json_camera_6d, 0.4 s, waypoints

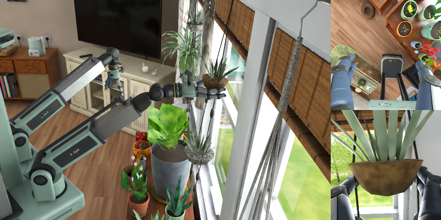R 210 -93 1167, 99 -9 -4, 1 48 -88, 95, tips 0 -57 146, 12 53 146, -12 58 147. L -317 -121 1870, -3 88 48, 72 36 -60, 126, tips 0 75 145, 12 -74 147, -12 -74 147. Camera 1258, 3 -88 -48
{"right": {"position": [0.210, -0.093, 1.167], "rotation": [-0.100, -0.872, -0.479, 0.012, 0.480, -0.877], "gripper": 0.095, "thumb": [0.000, -0.057, 0.146], "index": [0.012, 0.053, 0.146], "middle": [-0.012, 0.058, 0.147]}, "left": {"position": [-0.317, -0.121, 1.870], "rotation": [0.696, -0.326, 0.640, 0.717, 0.357, -0.598], "gripper": 0.126, "thumb": [0.000, 0.075, 0.145], "index": [0.012, -0.074, 0.147], "middle": [-0.012, -0.074, 0.147]}}

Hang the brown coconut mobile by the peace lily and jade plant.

{"right": {"position": [0.210, -0.105, 1.161], "rotation": [-0.096, -0.872, -0.479, 0.012, 0.480, -0.877], "gripper": 0.081, "thumb": [0.000, -0.025, 0.145], "index": [0.012, 0.026, 0.146], "middle": [-0.012, 0.033, 0.149]}, "left": {"position": [-0.317, -0.121, 1.870], "rotation": [0.696, -0.326, 0.640, 0.717, 0.357, -0.598], "gripper": 0.126, "thumb": [0.000, 0.075, 0.145], "index": [0.012, -0.074, 0.147], "middle": [-0.012, -0.074, 0.147]}}
